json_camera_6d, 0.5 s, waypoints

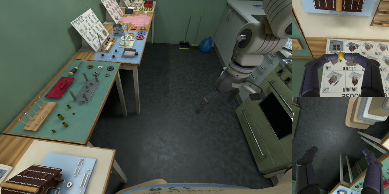R 247 27 456, 0 65 76, -93 28 -24, 123, tips 0 -70 146, 0 70 147. L -580 265 404, -26 64 73, -4 74 -67, 11, tips 0 16 129, 0 -12 130. Base. Camera 674, 0 -66 -76
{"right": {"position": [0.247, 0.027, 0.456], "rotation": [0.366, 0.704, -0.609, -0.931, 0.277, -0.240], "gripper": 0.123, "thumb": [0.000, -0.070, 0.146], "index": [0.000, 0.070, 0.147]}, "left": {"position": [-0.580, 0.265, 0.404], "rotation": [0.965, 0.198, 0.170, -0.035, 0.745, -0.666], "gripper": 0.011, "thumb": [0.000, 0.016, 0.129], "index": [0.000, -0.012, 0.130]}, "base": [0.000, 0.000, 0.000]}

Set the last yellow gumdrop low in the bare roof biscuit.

{"right": {"position": [0.247, 0.027, 0.456], "rotation": [0.366, 0.704, -0.608, -0.931, 0.276, -0.240], "gripper": 0.123, "thumb": [0.000, -0.070, 0.146], "index": [0.000, 0.070, 0.147]}, "left": {"position": [-0.517, 0.247, 0.439], "rotation": [0.834, 0.472, -0.287, -0.518, 0.486, -0.704], "gripper": 0.000, "thumb": [0.000, 0.012, 0.128], "index": [0.000, -0.007, 0.128]}, "base": [0.000, 0.000, 0.000]}
